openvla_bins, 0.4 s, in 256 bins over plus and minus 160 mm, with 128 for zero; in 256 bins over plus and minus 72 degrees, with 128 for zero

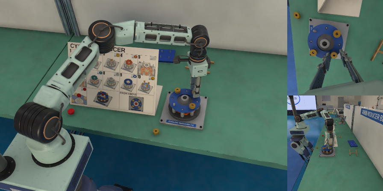R 223 -26 1251, 7 67 74, -13 -73 67, 37. Base. Camera 1024, -8 -67 -74

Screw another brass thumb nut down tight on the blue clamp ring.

128 128 128 128 128 128 67 128 128 128
